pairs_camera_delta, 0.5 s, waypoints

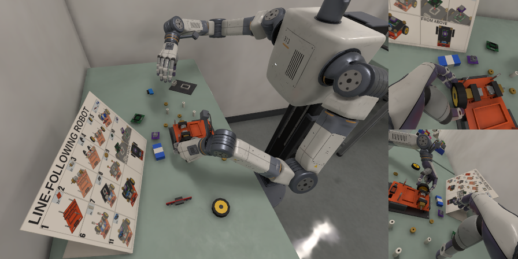R -102 -235 851, -8 89 46, -10 45 -89, 96, tips 15 -12 123, 21 106 124, 4 106 125, -13 107 122, -28 104 102. L -29 55 769, -7 -6 100, 93 -36 4, 50, tips 12 -12 124, 25 -77 126, 5 -76 125, -10 -43 56, -22 -42 51. Base. Camera 657, 4 -68 -73

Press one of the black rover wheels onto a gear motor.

R: position x=+0 y=+0 z=+0 thumb thumb_x=+0 thumb_y=+0 thumb_z=+0 index index_x=+2 index_y=+0 index_z=+0 middle middle_x=+1 middle_y=+0 middle_z=+0 ring ring_x=+0 ring_y=-38 ring_z=-4 little little_x=+2 little_y=-20 little_z=+7 | L: position x=+1 y=+3 z=-3 rotation rx=+0.0 ry=+0.1 rz=+0.1 grip=-15 thumb thumb_x=+5 thumb_y=-46 thumb_z=-14 index index_x=-3 index_y=+25 index_z=-7 middle middle_x=+1 middle_y=+21 middle_z=-7 ring ring_x=+0 ring_y=+0 ring_z=+0 little little_x=+1 little_y=+1 little_z=+0 | base forward=+0 left=+0 turn_left=+0.0
